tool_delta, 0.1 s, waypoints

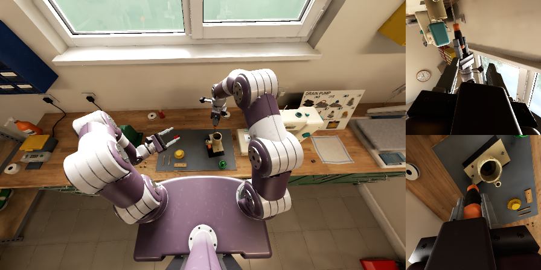R 76 636 480, 0 100 2, -27 2 -96, 30. L -153 626 380, 79 7 61, -56 -35 75, 54. Base. Camera 889, 0 86 52, 100 0 0

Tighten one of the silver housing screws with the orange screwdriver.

R500500500499500500470 L500500501500500499500 B500499500
